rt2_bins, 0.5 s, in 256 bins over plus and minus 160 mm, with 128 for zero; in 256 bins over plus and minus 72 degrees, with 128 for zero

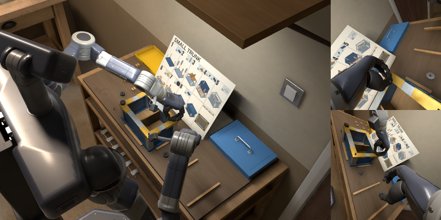R 412 -148 218, 0 0 -100, 77 63 0, 34, tips 15 22 124, 23 71 126, 7 72 125, -10 40 66, -21 39 59. L 516 52 137, -1 2 -100, -84 54 1, 13, tips 21 -34 123, 24 -65 125, 5 -60 124, -10 -40 60, -21 -39 54. Base. Camera -33 -646 1222, 38 53 -76, 81 -59 0

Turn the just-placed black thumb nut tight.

0 128 128 128 128 128 128 164 128 128 128 128 128 128 128 128 128 128 128 128 128 128 128 130 129 128 128 128 71 254 127 122 123 128 133 126 128 131 126 127 127 126 128 127 127 128 128 128
